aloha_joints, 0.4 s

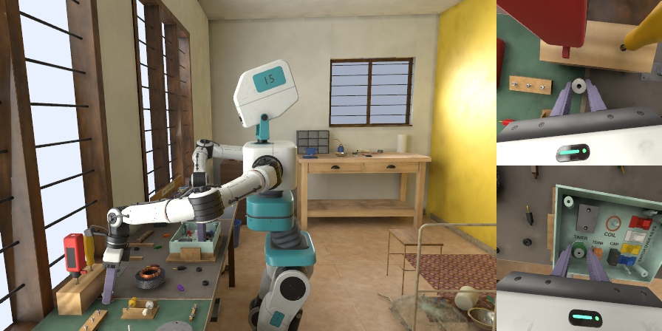R joints 99 -2 -107 100 96 -72 99, 323 74 61, 0 -1 -100, 2 -100 1, 36. L joints 78 61 -89 80 78 -69 39, 551 435 21, 20 6 -98, 28 -96 0, 33. Torso joints 367. Base. Camera 43 1364 576, 6 -99 -15, -100 -6 -2
[1.354, 1.058, -1.562, 1.402, 1.359, -1.206, 0.672, 0.26, 1.726, -0.043, -1.863, 1.750, 1.680, -1.257, 1.730, 0.28, 0.367, 0.000, 0.000, 0.000]

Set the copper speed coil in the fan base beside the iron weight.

[1.353, 1.058, -1.561, 1.402, 1.359, -1.206, 0.672, 0.00, 1.715, -0.046, -1.873, 1.747, 1.666, -1.248, 1.732, 0.40, 0.367, 0.000, 0.000, 0.000]
